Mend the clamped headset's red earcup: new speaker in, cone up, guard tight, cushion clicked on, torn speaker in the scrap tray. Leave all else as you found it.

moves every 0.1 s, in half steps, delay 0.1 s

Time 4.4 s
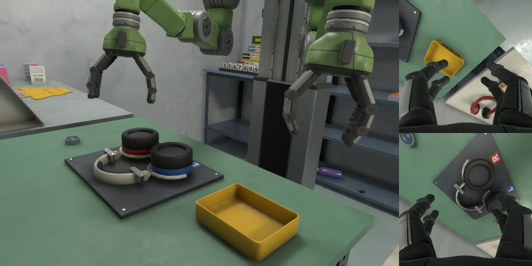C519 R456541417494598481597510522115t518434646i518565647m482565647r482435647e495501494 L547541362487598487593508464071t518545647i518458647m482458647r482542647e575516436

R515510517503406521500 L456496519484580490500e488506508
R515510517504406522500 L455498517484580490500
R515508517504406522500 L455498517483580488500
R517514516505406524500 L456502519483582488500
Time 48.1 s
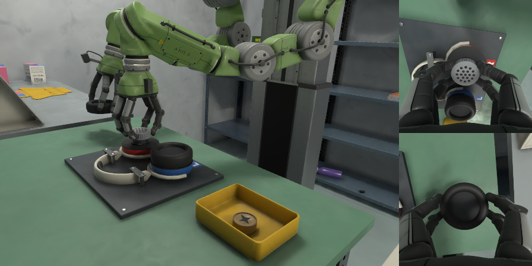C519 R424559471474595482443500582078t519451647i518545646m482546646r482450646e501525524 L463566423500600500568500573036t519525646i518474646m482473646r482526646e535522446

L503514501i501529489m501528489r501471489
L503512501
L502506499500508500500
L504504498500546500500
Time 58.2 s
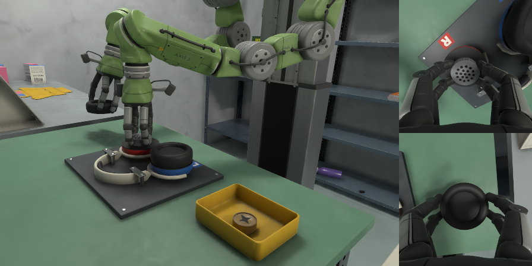C519 R424559471474595482443500582078t519451647i518545646m482546646r482450646e501525524 L463568423500600500484500401038t519526646i518472646m482474646r482525646e536520446

Ri502473496m502473496r502529497 L504496498500610500500
Ri502473496m502473496r502529497 L505496497498608501500
Ri502473496m502473496r503529497 L505496497499608503500
Ri503473496m502473496r503529497 L505496497499608503500
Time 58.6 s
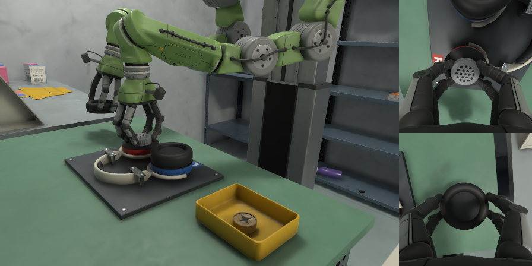C519 R424559471474595482443500582078t519451647i518545646m482546646r482450646e501525524 L463568423500600500420500440038t519526646i518472646m482474646r482525646e536517446

Ri503473496m503473496r503529497 L505496496500608500500
Ri503473496m503473496r503529497 L505496496500610500500
Ri503473496m503473496r503529497 L505496496500610500500
Ri503473496m503473496r503529497 L503496496499608503500
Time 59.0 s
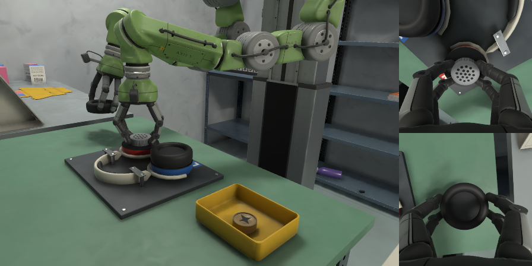C519 R424559471474595482443500582078t519451647i518545646m482546646r482450646e501525524 L463569424500600501401500513038t519526646i518472646m482474646r482525646e537514446

Ri503473496m503473496r503529497 L502496495499608503500
Ri503473497m503473496r503529497 L502496495500600500500
Ri503473497m503473496r503529497 L502496495500588500500
Ri503473496m503473496r503529497 L502496495501572502500
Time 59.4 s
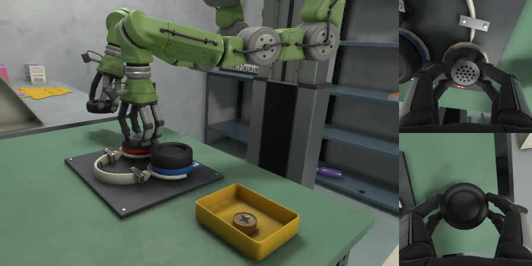C519 R424559471474595482443500582078t519451647i518545646m482546646r482450646e501525524 L463569423501600500432500574038t519526646i518473646m482474646r482525646e537511446

Ri503473496m503473496r503529497 L502496495499558503500
Ri503473496m503473496r503529497 L500496496498548501500
Ri503473496m503473496r503529497 L500494496500540500500
Ri503473496m503473496r503529497 L500494496500534500500
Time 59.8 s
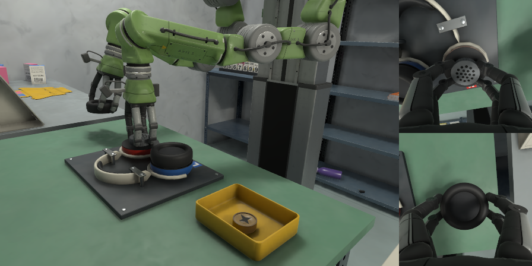C519 R424559471474595482443500582078t519451647i518545646m482546646r482450646e501525524 L464569423500600500463500593038t520526646i518473646m482475646r482525646e537510446

Ri503473496m503473496r503529497 L500496496500528500500
Ri503473496m503473496r503529497 L501494497498524501500
Ri503473496m503473496r503529497 L501494497501520502500
Ri503473496m503473496r503529497 L498496496501514502500i501530488m501526489r501473489
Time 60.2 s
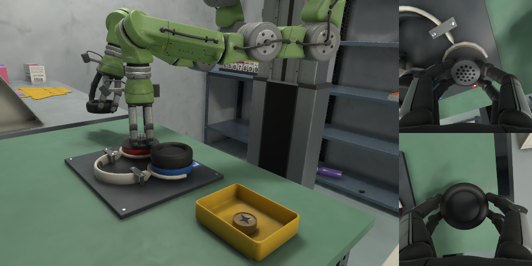C519 R424559471474595482443500582078t519451647i518545646m482546646r482450646e501525524 L464569423500600500478500598038t520527646i518473646m482476646r482525646e537509446

Ri503473496m503473496r503529497
Ri503473496m503473496r503529497 L499494498
Ri503473496m503473496r503529497 L499494498498504501500
Ri503473496m503473496r503529497
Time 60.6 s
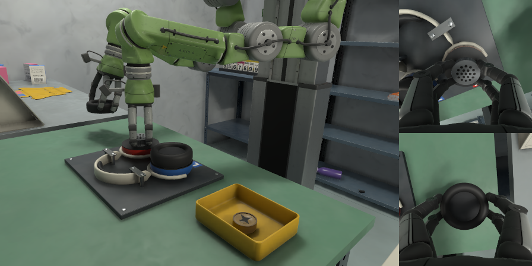C519 R424559471474595482443500582078t519451647i518545646m482546646r482450646e501525524 L464569423500600501480499598038t520527646i518473646m482476646r482525646e537509446

Ri503473496m503473496r503529497 Li501530489m501525490r501473490
Ri503473496m503473496r503529497 Li501530489m501525490r501473490
Ri503473496m503473496r503529497 Li501530489m501525490r501473490
Ri503473496m503473496r503529497 L503498501500500500500i501530489m501525490r501473490
Ri503473496m503473496r503529497 Li501530489m501525490r501473490
Ri503473496m503473496r503529497 Li502530489m502525490r502473490
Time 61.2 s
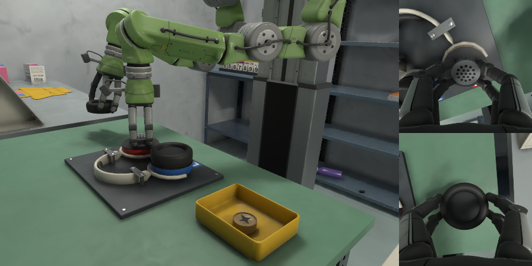C519 R424559471474595482443500582078t519451647i518545646m482546646r482450646e501525524 L464569423500600501479499598038t520527646i518473646m482476646r482525646e537509446

Ri503473496m503473496r503529497 Li502530489m502525490r502473490
Ri503473496m503473496r503529497 Li502530489m502525490r502473490
Rt499521499i503469495m503469495r503534496 L502498499500506500500t499488497i501517495m501515496r501484496
Rt499521498i503468494m503468494r503535495 L499496498500510500500t500499500i500502500m500502500r500498500
Ri503468494m503468494r503535495 L499496498498512501500t500501500i500499500m500499500r500501500
Rt499521498i503467494m503468494r503535495 L499496498t499502500i500499500m500499500r500501500
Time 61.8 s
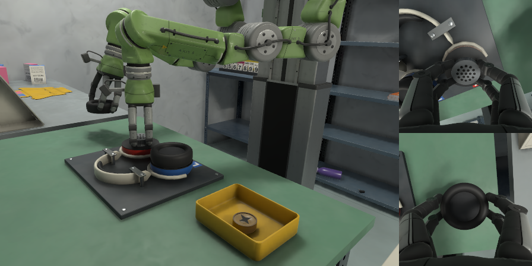C519 R424559471474595482443500582077t519451647i518545646m482546646r482450646e501525524 L464568423500600501481499598040t521528647i518472647m482475647r482527647e537509446

Ri503467494m503467494r503535495 L499496498t499502500i500498500m500499500r500500499
Ri503467494m503467494r503535495 Lt500502500i500497500m500498500r500501500
Ri503467494m503467494r503535495 L502480499t499508500i500492500m500490500r500507500
Ri503467494m503467494r503535495 L502450499t499513499i500488500m500482499r500514499
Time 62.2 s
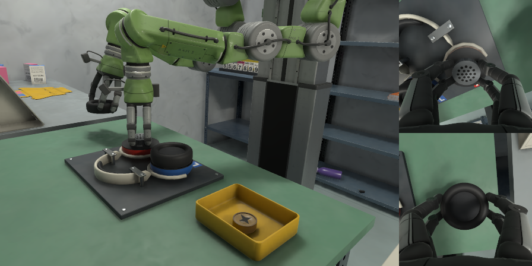C519 R424559471474595482443500582077t519451647i518545646m482546646r482450646e501525524 L463568423500600500484500599044t520530647i518470647m482473647r482530647e537509446

R513496490500496500500i503467494m503467494r503535495 L514426491501498502500t499516500i500484500m500481500r500521499
R531492468500488500500i503467494m503467494r503535495 L531418472497490504500t499517500i500482500m500481500r500520500
R551490443500482500500i503467494m503467494r503535495 L554430450496482506500t499517500i500481500m500483500r500518500
R564488425500478500500i503467494m503467494r503535495e504496489 L570456432494476510500t499516500i500483500m500484500r500514500e552510489
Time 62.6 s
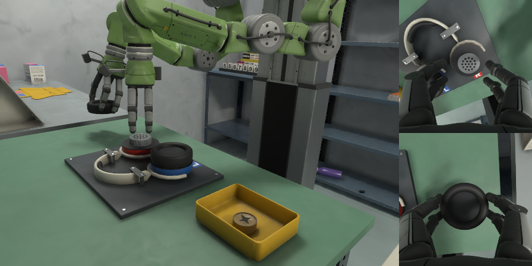C519 R428558467475595481439500579077t519451647i518545646m482546646r482450646e502525523 L467554419497600498480501598083t519550647i518451647m482451647r482552647e542503445

R573486415500474500500i503467494m503467494r503535495 L581478422494474510500
R574486414500472500500i503467494m503467494r503535495 L583488419492474511500t500505500
R572486413500472500500i503467494m503467494r503535495 L582488417492472511500
R571488416499472498500i503467494m503467494r503535495 L579492419492472511500
